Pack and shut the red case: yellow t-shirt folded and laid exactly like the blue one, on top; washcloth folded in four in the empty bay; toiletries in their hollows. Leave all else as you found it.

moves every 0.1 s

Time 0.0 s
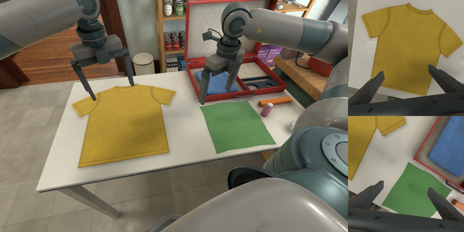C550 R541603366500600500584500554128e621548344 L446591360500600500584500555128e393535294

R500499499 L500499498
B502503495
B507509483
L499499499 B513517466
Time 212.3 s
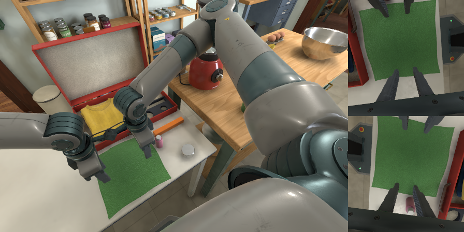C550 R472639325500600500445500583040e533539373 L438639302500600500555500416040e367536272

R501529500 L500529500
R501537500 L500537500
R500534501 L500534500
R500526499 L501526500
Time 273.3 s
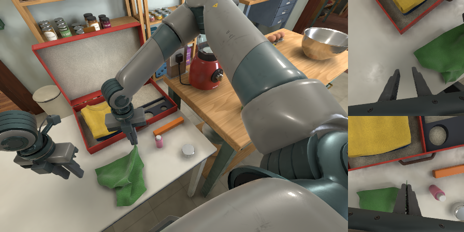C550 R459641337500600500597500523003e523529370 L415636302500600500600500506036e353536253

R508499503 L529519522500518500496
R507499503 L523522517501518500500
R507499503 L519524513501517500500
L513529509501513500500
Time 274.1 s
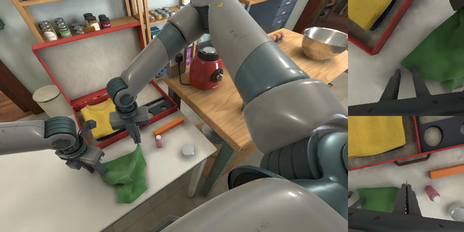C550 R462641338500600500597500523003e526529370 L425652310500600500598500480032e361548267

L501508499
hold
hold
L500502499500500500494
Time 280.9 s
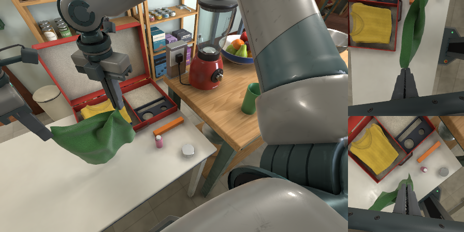C550 R456588338500600500596500471003e535498361 L414588310500600500575500433001e358509247

hold
hold
hold
hold
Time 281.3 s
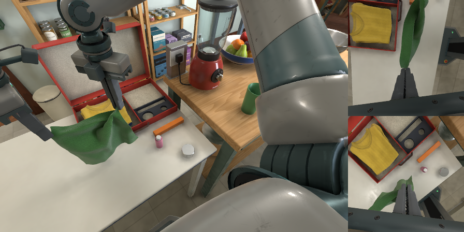C550 R456588338500600500596500471003e535498361 L414588310500600500575500433001e358509247

hold
hold
hold
hold
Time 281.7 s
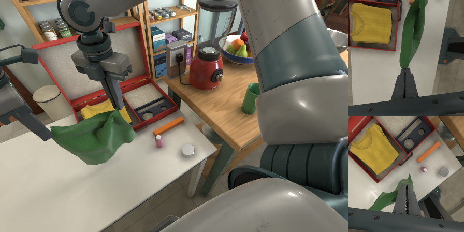C550 R456588338500600500596500471003e535498361 L414588310500600500575500433001e358509247

hold
hold
hold
hold
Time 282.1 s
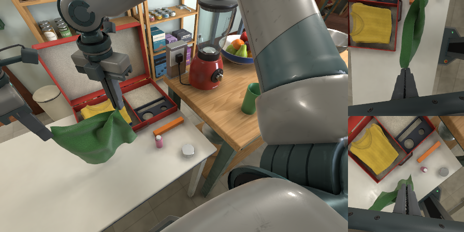C550 R456588338500600500596500471003e535498361 L414588310500600500575500433001e358509247

hold
hold
hold
hold
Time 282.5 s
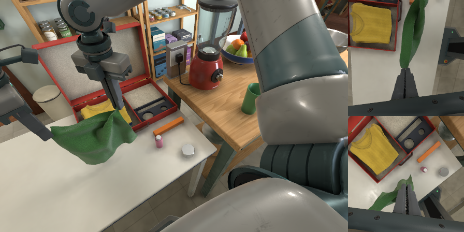C550 R456588338500600500596500471003e535498361 L414588310500600500575500433001e358509247

hold
hold
hold
hold
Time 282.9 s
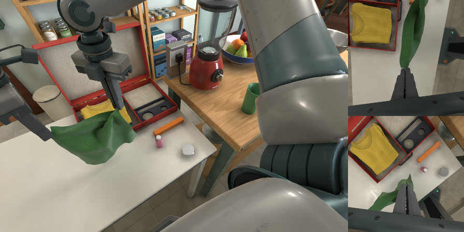C550 R456588338500600500596500471003e535498361 L414588310500600500575500433001e358509247

hold
hold
hold
hold
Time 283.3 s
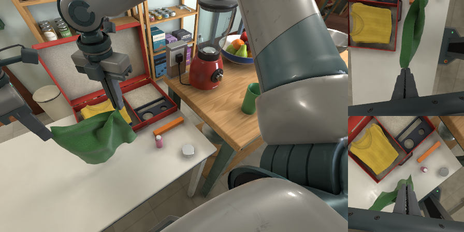C550 R456588338500600500596500471003e535498361 L414588310500600500575500433001e358509247

hold
hold
hold
R494506508500495500500 L494506507
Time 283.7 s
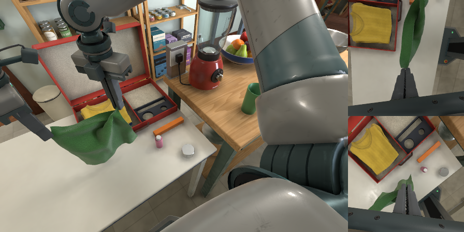C550 R456588338500600500596500471003e535498361 L414588310500600500575500433001e358509247

R489512515500490500500 L488513514
R486518518500487500500e487518507 L486518517
R488519515501486500500 L488519515
R495517507501489500500 L494517506
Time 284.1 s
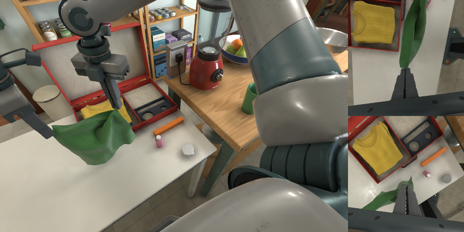C550 R453592342500600500598500481003e532502363 L411592314500600500575500433001e357513249

R501515497 L501515497
R507513489 L507513489
R511513484 L511513484
R513514481 L513514481e498504499
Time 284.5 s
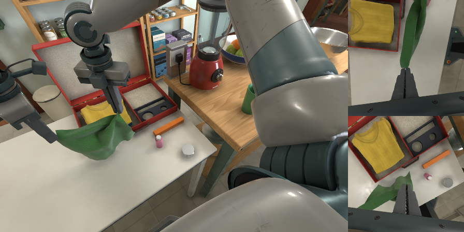C550 R453598341500600501599500489003e531504363 L411598313500600500575500433001e356516249

R515515479 L514515479
R515517479 L514517479
R515518478 L515519479
R515521478 L515521478
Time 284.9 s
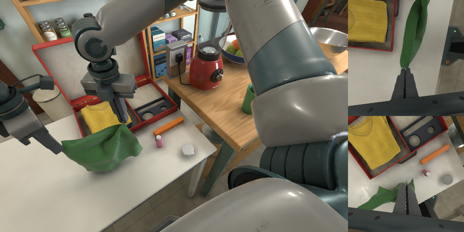C550 R458603335500600501599500489003e531506364 L415603307500600500575500433001e356517249

R515523477499500500500e495507502 L515523477
R516525477 L516525477
R516526476 L516526477
R516527477 L516527476499500499500
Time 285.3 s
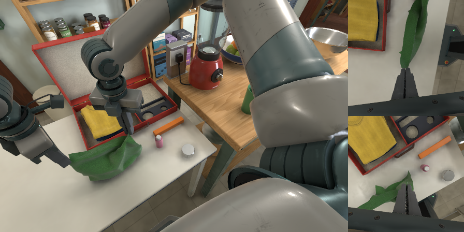C550 R462611328500600500599500489003e530508365 L420611300500600500575501433001e355521250

R516527477499500499500 L516527477e499515507
R516528477498500499500 L516528477498500498500e500516508
R516529477 L516529477
R516530477498500499500 L516530476498500499500
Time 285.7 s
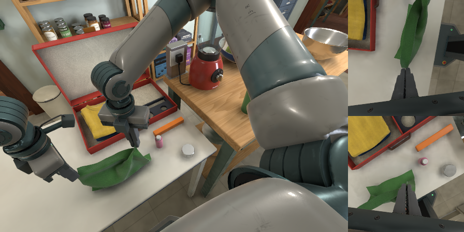C550 R467620321501600499599499489003e526512366 L424620293501600499575498433001e355526252

R516531476498500499500 L517531476498500499500
R517534474498500498500 L518534474498500499500
R519537473498500498500 L519537473498500498500
R519538473497500498500 L518538473497500498500
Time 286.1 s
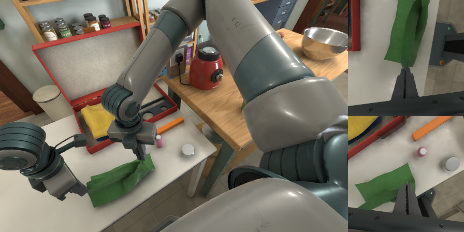C550 R472631313503600497599497489003e521521367 L429631285502600497575496434001e355534256

R518537473 L518537474497500498500
R516535476497500499500e490543505 L516535477498500498500
R514532479498500499500e496549507 L514532479498500498500
R513529482498500499500e501553506 L513529482
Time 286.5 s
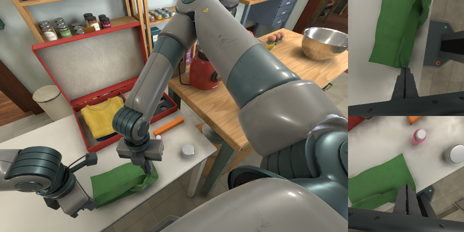C550 R477642305504600494599495489003e517533369 L434643277504600494575493434001e356545259

R511526484498500499500e506554506 L511526484498500499500
R509521487e505541504 L509521487498500499500
R507516491498500499513e504530502 L507515490498500499515
R504509494e502514501 L504509494
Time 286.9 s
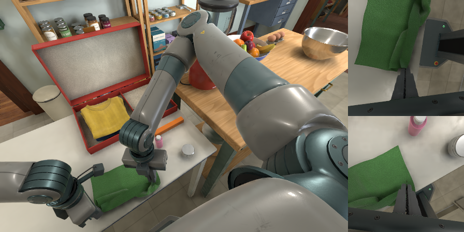C550 R480650301505600492599494489011e518547370 L437650273506600492575491434012e357553261

R502503496499500499523 L502503496500500500522
R501499498500500500500 L501499498500500500500
R501496499 L501496499
R500490500 L500490500
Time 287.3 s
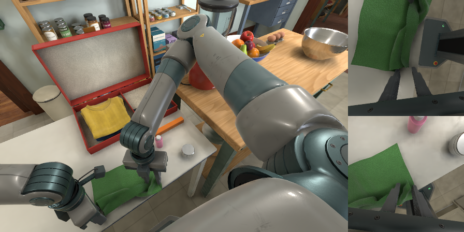C550 R480651300506599491599493489034e518549371 L438651272506599492575490434034e357553261

R500484501 L499484501
R499476503 L498476502
R499470504 L497470503e498470496
R497468507 L495468506
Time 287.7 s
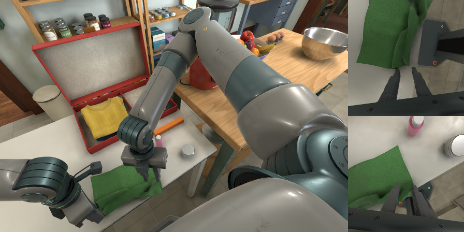C550 R480645301506599491599493489034e519543371 L437645273506599492575490434034e356548260

R495468510501500501500 L493468509501500501500
R492470515 L489469513
R489470520502500501500 L486470517502500501500
R487470525502500501500 L482470522502500501500
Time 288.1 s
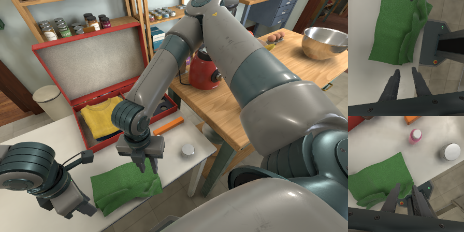C550 R477635306505600492599494489034e523534371 L434635277505600493575491434034e355538257

R485472527502500501500 L481472523502500501500
R489479521 L485479518
R494488512
hold
